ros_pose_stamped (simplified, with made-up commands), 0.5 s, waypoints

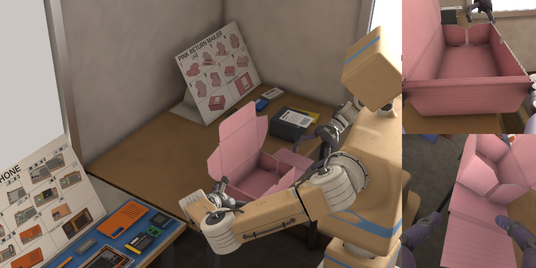R 335 -237 838, 26 84 -48, 87 0 49, 72, tips 0 -44 146, 0 44 147. L 405 87 858, -6 -93 -37, -100 6 0, 126, tips 0 79 142, 0 -84 139. Base. Camera -374 1376 2135, 48 -67 -57, -81 -59 0
right_pose: {position: {x: 0.3354, y: -0.2374, z: 0.8375}, orientation: {x: -0.516, y: -0.687, z: -0.482, w: 0.171}}
right_gripper: {position: 0.0717}
right_thumb: {thumb_x: 0.0000, thumb_y: -0.0445, thumb_z: 0.1456}
right_index: {index_x: 0.0000, index_y: 0.0438, index_z: 0.1467}
left_pose: {position: {x: 0.4045, y: 0.0866, z: 0.8584}, orientation: {x: 0.568, y: -0.603, z: 0.383, w: 0.409}}
left_gripper: {position: 0.1261}
left_thumb: {thumb_x: 0.0000, thumb_y: 0.0791, thumb_z: 0.1422}
left_index: {index_x: 0.0000, index_y: -0.0841, index_z: 0.1391}
base: {forward: 0.0000, left: 0.0000, turn_left: 0.000}

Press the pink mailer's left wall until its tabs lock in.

right_pose: {position: {x: 0.2937, y: -0.2682, z: 0.8017}, orientation: {x: -0.285, y: -0.717, z: -0.635, w: -0.046}}
right_gripper: {position: 0.0719}
right_index: {index_x: 0.0000, index_y: 0.0435, index_z: 0.1467}
left_pose: {position: {x: 0.4048, y: 0.0866, z: 0.8582}, orientation: {x: 0.567, y: -0.604, z: 0.384, w: 0.409}}
left_thumb: {thumb_x: 0.0000, thumb_y: 0.0612, thumb_z: 0.1483}
left_index: {index_x: 0.0000, index_y: -0.0567, index_z: 0.1487}
